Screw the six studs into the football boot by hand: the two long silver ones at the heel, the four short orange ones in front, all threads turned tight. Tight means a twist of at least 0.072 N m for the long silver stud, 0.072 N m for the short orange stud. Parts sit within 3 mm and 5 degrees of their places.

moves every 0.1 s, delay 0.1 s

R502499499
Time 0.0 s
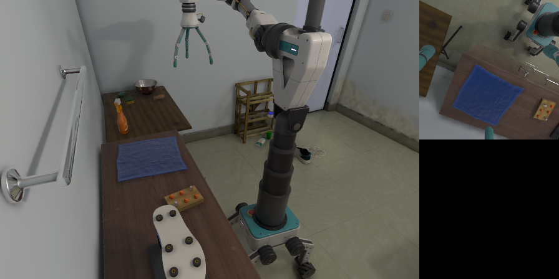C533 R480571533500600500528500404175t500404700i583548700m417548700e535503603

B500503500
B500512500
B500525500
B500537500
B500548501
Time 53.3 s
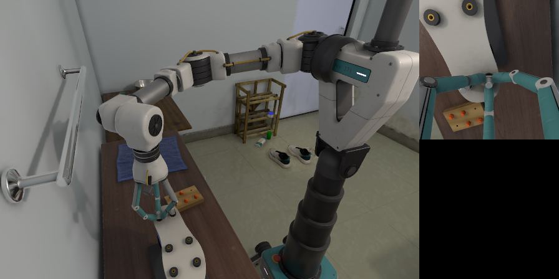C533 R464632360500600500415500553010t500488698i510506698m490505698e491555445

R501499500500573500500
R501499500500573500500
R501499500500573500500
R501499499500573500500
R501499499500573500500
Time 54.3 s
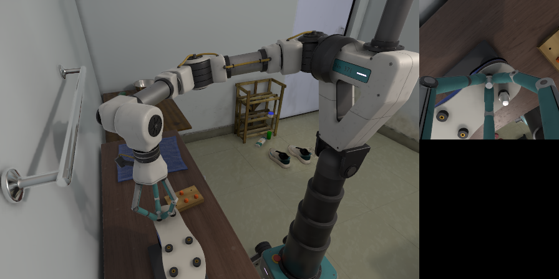C533 R465632360500600500585500553010t500489698i510506699m490506699e492558445

R501499500500573500500
R501499499501573500500
R501499499501573500500
R501499499501573500500
R501499500500573500500e501509498
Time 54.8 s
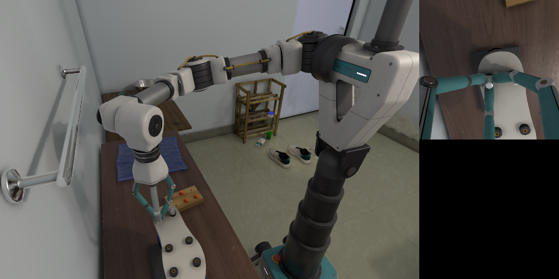C533 R465632360500600500590500456010t500489698i510506699m490506699e492560445

R501499500500573500500
R501499500500571500500
R501499500500561500500
R501499500501549500500t500513496i482489492m518489492
R501499500501533500500t500504499i494496498m506496498
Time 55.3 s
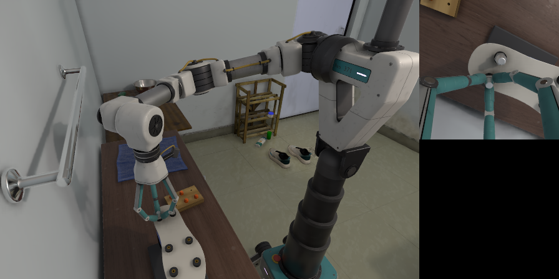C533 R465632360500600500520500402010t500489698i510506699m490506699e492563445

R501499500500519500500t500499500i500501500m499500500
R501499499500509500500t500499500i501500500m499500500
Rt500498500i501501500m498500500
Rt500498500i501501500m498501500
Rt500497500i502501500m497501500
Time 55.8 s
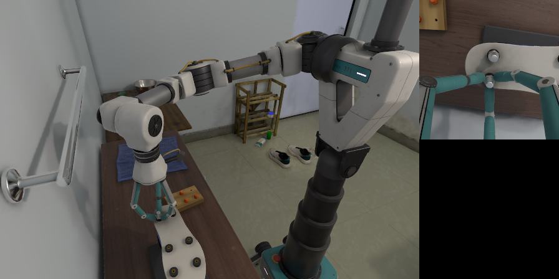C533 R464632360500600500503500400016t500486698i513508699m488507699e493563445

Rt500498500
Ri502501500m498501500
R502498499500494500500t500498500i502501500m498501500
R502496499500483500500t500498501m498501500
R502494500500466500500t500498501
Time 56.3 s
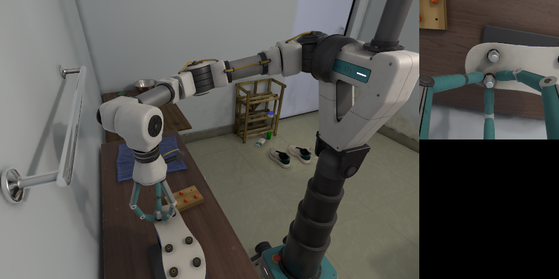C533 R464632360500600500509500400023t500482699i516509699m485509699e493563444

R502492500500449500500
R501493500500436500500t500499500i501500500m499500500
R501495499500430501500
R501497499500427501500
R502498499500426500500
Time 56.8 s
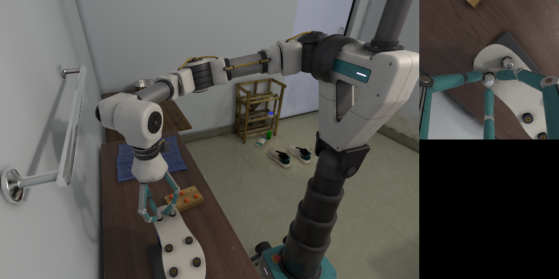C533 R464630360500600500580500440025t500481699i517509699m483509699e492560445

R502499500500426500500
R501499500500426500500
R501499499500426500500
R501499499500426500500
R502499499500426500500
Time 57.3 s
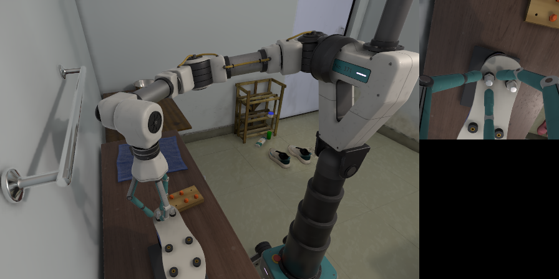C533 R464630360500600500593500537026t500481699i517509699m483509699e492558445

R501499500499426500500
R501498500499425500500
R501498500500425500500
R502498499500425501500
R502499499500426501500
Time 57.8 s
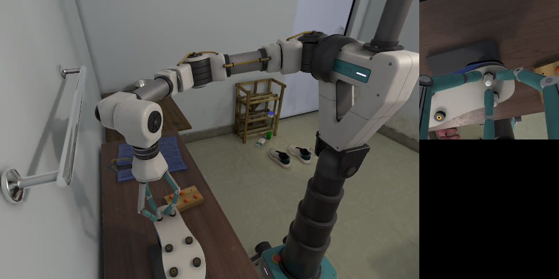C533 R464630360500600500515500599026t500481699i517509699m483509699e491556445

R502499499500426500500
R501499500500426500500
R501499499500426500500
R501499499500426500500
R501499499500426500500
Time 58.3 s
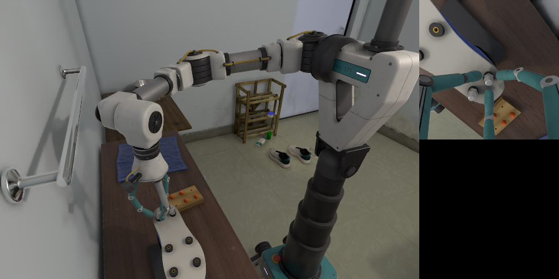C533 R464630360500600500423500564026t500481699i517509699m483509699e491554445

R501499500500426500500
R501500500500426500500
R501502500500425500500
R502504499500431500500t500504500i496498500m504498500
R502505499500443500500
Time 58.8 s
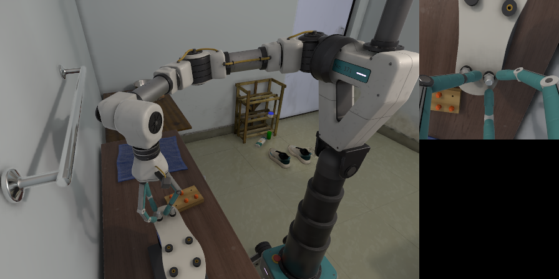C533 R464631360500600500406500467024t500482699i516509699m484509699e491554445

R502505499500460500500t500504500i496498500
R502503499500477500500t500504500i496498500m504498500
R501501499500496500500t500501500i499500500m500500501
R501499499500513500500t500506498i492496497m507496497
R501499500500531500500t500512495i484491493m515491493
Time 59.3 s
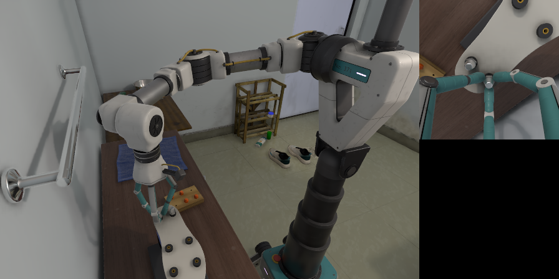C533 R465632360500600500419500441014t500487699i511506699m488507699e491554445

R501499500500549500500t500511496i486492494m513492494
R501499500500562500500t500512496i485491494m514491494
R501498500500569500500t500512496i483490493m516491494
R501498499500571500500t500514495i481489492m517490493
R501498499500572500500t500516494i479488490m519488491
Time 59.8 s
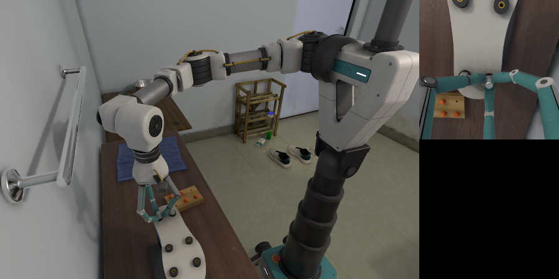C533 R464632360500600500401500517011t500488698i510505699m490506698e491555445

R501499499500572500500t500518493i477487489m522487490
R502499499500572500500i476487489
R502498499501573500500
R501498499501573500500m523486489
R501498499500573500500
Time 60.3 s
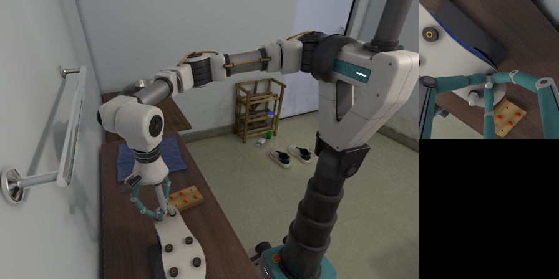C533 R465632360500600500462500592010t500488698i510506698m490506698e491556445

R501498500500572500500
R501498500500572500500
R501498499500572500500
R501498499501573500500
R501498499501573500500
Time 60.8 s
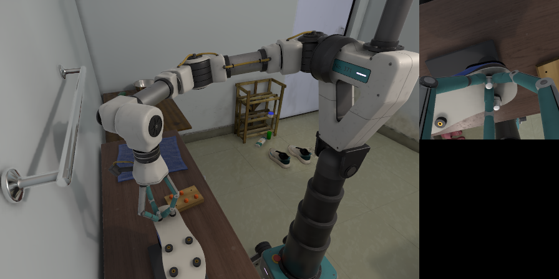C533 R464632360500600500558500582010t500489698i510506698m490506698e492558445

R501498499500573500500
R501498499500572500500
R501498500500572500500i477485489
R501498500500572500500e501509499
R501498499501573500500
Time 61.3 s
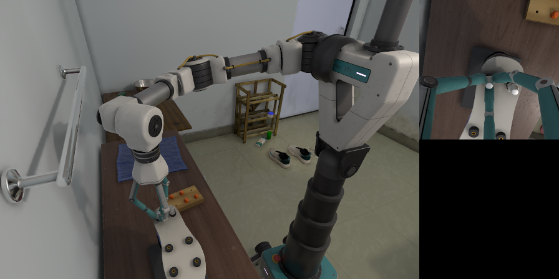C533 R465632360500600500600500495010t500489698i510506699m490506698e492560445

R501498500501573500500
R501498499501573500500
R501498500500572500500
R501498500500566500500
R501498500500556500500i475486489m521485490
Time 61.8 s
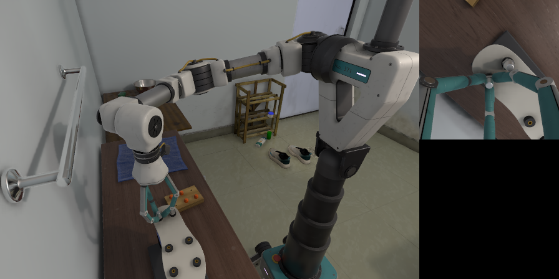C533 R465632360500600500550500413010t500489698i510505699m491506698e492562445

R501498500501541500500t500509497i487493495m511492495
R501498499501526500500t500499500i499500500m500499500
Ri501500500m499500500
Rt500498500i501500500m499501500
R502499500t500498500i501501500m498501500
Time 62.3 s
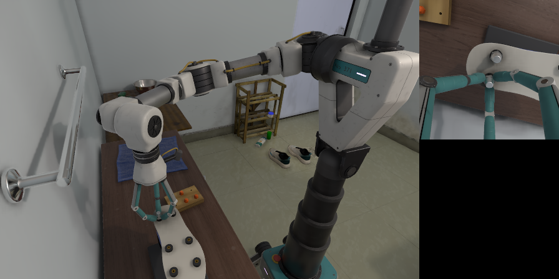C533 R464632360500600500514500401015t500486698i513506699m489507699e493563444

Rt500498500i501501500m498501500
Ri502501499m498501500
Rm498501500
Rt500498500i502502500m497501500
Rt500497501i502502501
R501498499500495500500m498501501
R501496499500485500500t500498501
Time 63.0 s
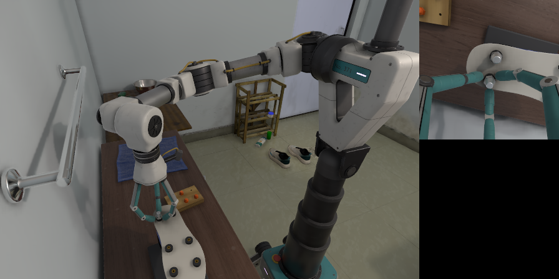C533 R465632360500600500515500401024t500482699i516509699m484509699e493563444

R501493499500470501500
R502492499499454501500m499500500
R502494499499443500500
R501498500500437500500
R501502500500440500500t500505500i495497500m505497500
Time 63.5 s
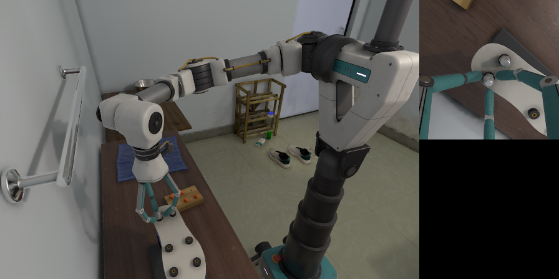C533 R465630360500600500568500427025t500481699i516509700m483510700e492561445

R501505499500449500500m505497500
R502505499500463500500t500505500
Rt500501499i498499499m502499499
R501501499500496501500t500506498i492495497m508495497
R501500499500511501500t500512496i485491494m515491494
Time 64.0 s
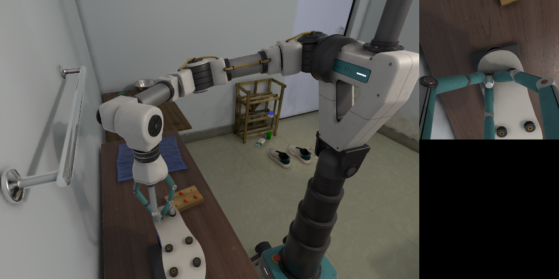C533 R465632360500600500594500467013t500487699i511507699m489507699e492561445

R501499500500527500500t500513496i482490493m517490493
R501499500500542500500
R501499500500553500500
R501499499500559500500
R501499499500560500500
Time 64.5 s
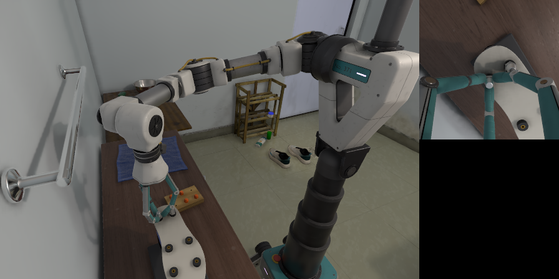C533 R465632360500600500563500422011t500489698i510506699m490506699e492562445

R501499499500557500500
R501499499501551500500
R502499500501543500500i480492492m514489493
R502499499500535500500
R502499499500526500500t500513495i477494491m513486493
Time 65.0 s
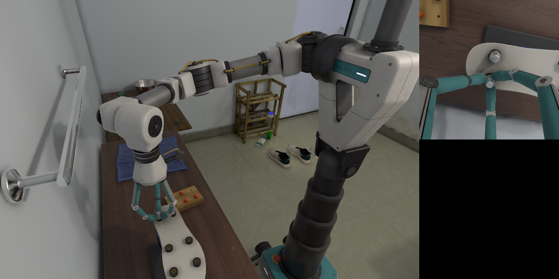C533 R464632360500600500500500400011t500488698i512504699m492508698e493563444

R502499499500518500500t500515494i475493490m516484492
R502499499t500517493i472492488m517482490
Rt500518493i470492487m518480489
Ri469493487
Ri470495488m516479490
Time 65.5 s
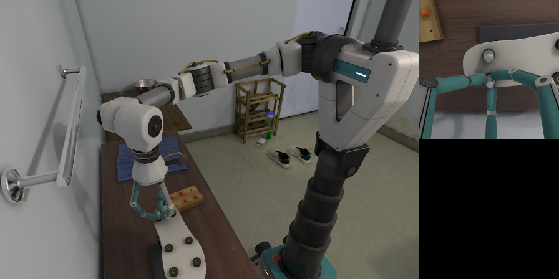C533 R464632360500600500484500401011t500489698i513503699m493509698e493564444

hold
Rt500513495i478493491m514486493
R502498499500498500500t500504499i492499498m504494498
R502498499500496500500t500499500i501500500m499500500
R502498499500493500500t500499500i501501500m499500500
R502497499500492500500t500499500i501501500m498501500
R502493499500493500500t500498500i501501500m498501500
R502489499500494500500t500495500i504504500m495502500
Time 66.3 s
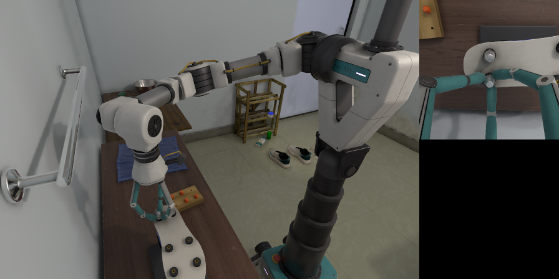C533 R464632360500600500491500400016t500486699i515504699m491510699e493563444

R502482500500487500500t500494500i503505500m494501500
R502477502500476500500t500496501m494500501
R505476511500458501500i500503500
R508479523500442501500m498499501
R511488536500432500500
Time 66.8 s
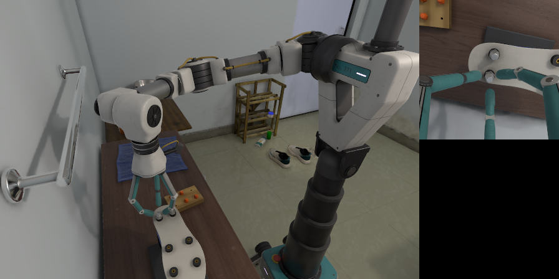C533 R465625361500600500523500403027t500480699i518509699m484511699e492559448

R514496545500427500500m499500500
R515505551500426500500t500499500
R517512554500425500500
R517519554501425500500
R517524552501425500500
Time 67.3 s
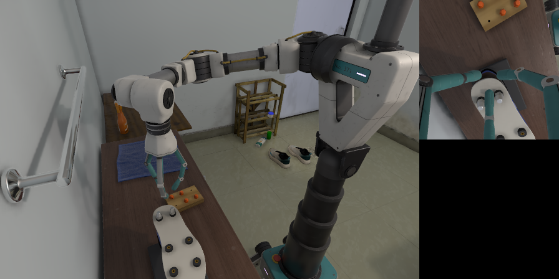C533 R470625381499600499595500468028t500479700i518510699m482511700e493559469

R516530549501425500500
R515535546501425500500
R513539540500424500500
R512542534500424499500
R509542525500424500500
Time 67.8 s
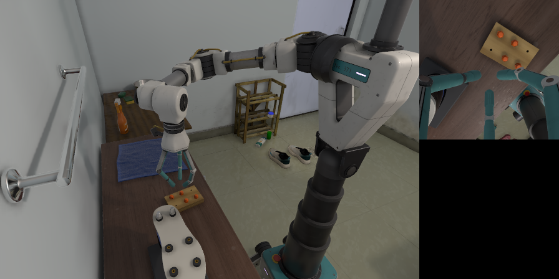C533 R476639400500600500575500566028t500479700i518510699m482511700e499563487

R507541519500426500500
R505536512500432500500
R504531507500440500500
R502524503500453500500
R502517502500466501500
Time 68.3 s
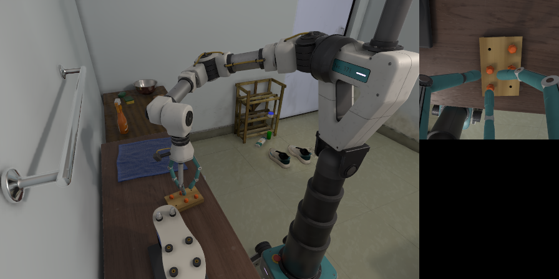C533 R478654406500600500489500599028t500479700i518510699m482511700e501567491

R502510500500479501500
hold
R501501499500496500500
hold
R501499499
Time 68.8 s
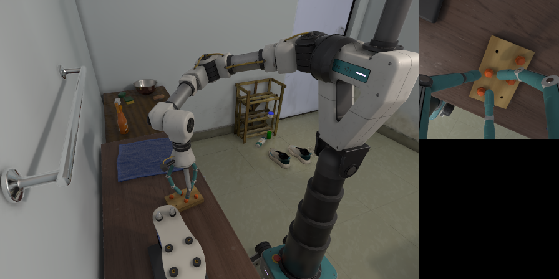C533 R478658407500600500466500594028t500479700i518510699m482511700e502567490

hold
R502501500
R502505500500501500500
R501511499
R501516499500502500500e500503498
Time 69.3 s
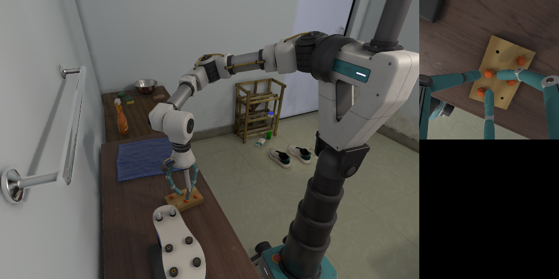C533 R478660407500600500466500594028t500479700i518510699m482511700e502568490

R501517499e500504497
R501516500e501505498
R501513499t500505500i496498500m504497500
R502511500
R502507499t500505500i496498500m504497500
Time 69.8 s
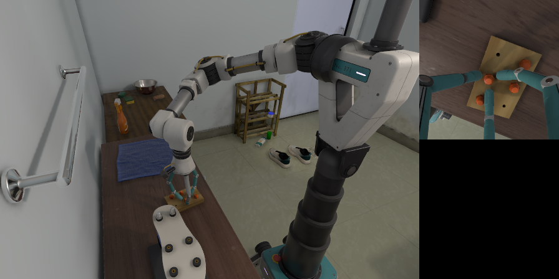C533 R478666407500600500467500595021t500483700i515509699m485508700e502570489

Rt500505500i496498500m505497500
R501501499t500505500i496498500
Rt500501500i499500500m501500500
Rt500505498i494496498m506496498
Rt500510496i487492495m513493495
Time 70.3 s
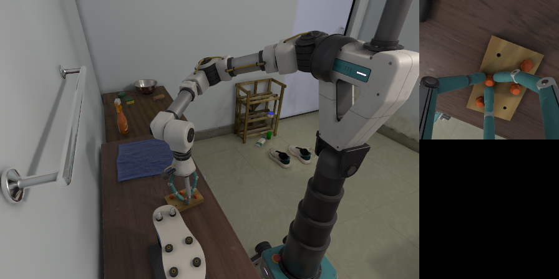C533 R478667407500600500467500595014t500488699i512507699m488507699e502570489

Rt500513495i483490493m517490493
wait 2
R501499499
R501496499
R501491499
R501484499
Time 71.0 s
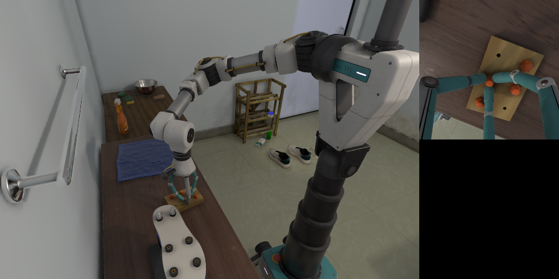C533 R478667407500600500467500595011t500489698i510507699m489506699e502570489

R502473499
R502463497500498500500
R502452491500491500500
R503445483500480500500
R505441470500466500500
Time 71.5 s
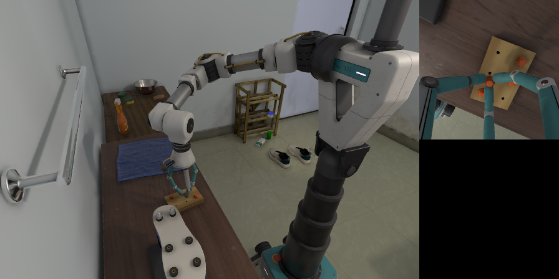C533 R478654405500600499463501593011t500489698i510507699m489506699e500564489

R507441459501454500500
R509445447501445500500
R509450440501440500500
R510457434500438500500i485489493m516492493
R511463431500438500500
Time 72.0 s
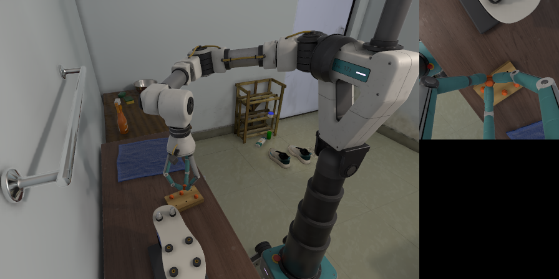C533 R480632387500600500413500549011t500489698i510507699m490506699e493555472

R512469428499437500500
R512474427499437500500
R511479429499439500500
R510484433500441501500
R509490441500447501500i484491493m515491494
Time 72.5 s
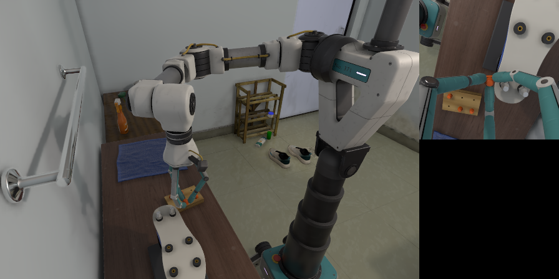C533 R484621358501600500406501465011t500489698i511506699m490506698e491550444

R509495451499453501500
R507501464499463500500
R505504476499473500500
R503504487499484500500
hold
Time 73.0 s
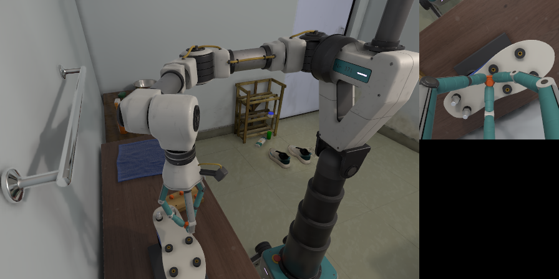C533 R487620342501600500440500420011t500489698i511506699m490506698e493549430

R501500498500497501500
hold
hold
hold
R502504500500498500500
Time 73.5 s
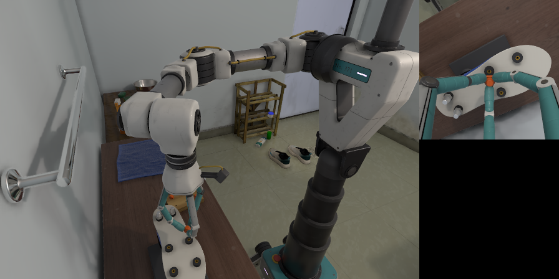C533 R486621341500600500443500418011t500489698i511506699m490506698e493549430

R503509500500496500500
R503515500500495500500
R502516499500495500500
R501515499
R501512499
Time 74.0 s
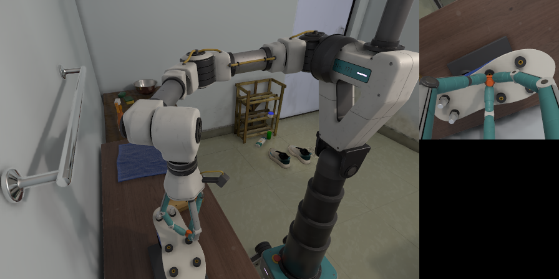C533 R487626341500600500448500414011t500489698i511506699m490506698e493552430

R501510499
R502508499
R502506500i483491493m515490494
R502504500500502500500
R501502500500511500500
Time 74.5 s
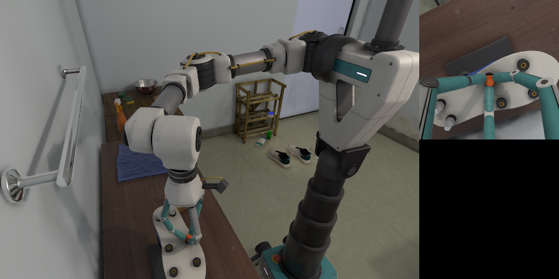C533 R487630341500600500448500414011t500489698i510506699m490506699e493553430

R501501499500524500500
R501501499500543500500
R501501499500559500500
R501501499500569500500
R501501499501573500500
